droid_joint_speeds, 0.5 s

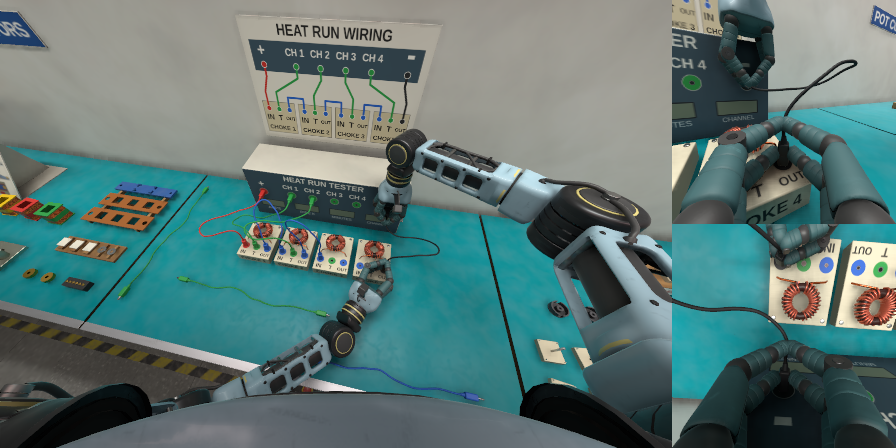R joints 78 30 -86 75 83 -87 -38, 531 -150 124, -5 0 -100, 12 99 0, 0, tips 19 0 130, 19 8 131, -19 11 130, -19 -11 130. L joints -2 6 -58 82 52 27 43, 401 -134 64, 80 -60 7, -60 -80 3, 0, tips 18 3 130, 19 -5 131, -19 -11 131, -19 10 130. Torso joints 736. Base. Head 0 53. Camera 117 2 629, 61 0 -79, 0 -100 0

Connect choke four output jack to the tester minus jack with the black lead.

[0.00, 0.07, 0.00, 0.17, -0.01, -0.01, 0.10, 1.00, 0.000, -0.063, 0.051, 0.000, 0.062, 0.081, 0.000, 0.059, 0.073, 0.000, -0.058, 0.071, -0.08, 0.02, 0.05, 0.14, 0.02, -0.08, -0.10, 1.00, 0.000, 0.058, 0.047, 0.000, -0.061, 0.079, 0.000, -0.056, 0.073, 0.000, 0.057, 0.073, 0.000, 0.000, 0.000, 0.000, 0.00, 0.00]
